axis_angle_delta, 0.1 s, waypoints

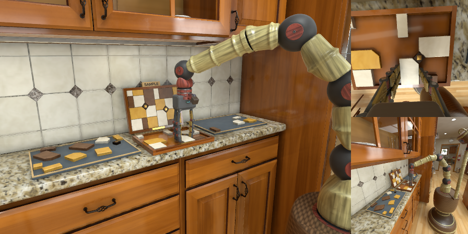R 624 78 38, 1 0 -100, -34 -94 0, 54. Base. Camera 39 847 351, 62 -75 -23, -77 -63 -2

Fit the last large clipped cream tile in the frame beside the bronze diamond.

position: 0.0 0.0 0.0; rotation: 0.98 0.19 -0.01 0.4; gripper: 6.1
base: 0.1 0.1 0.0
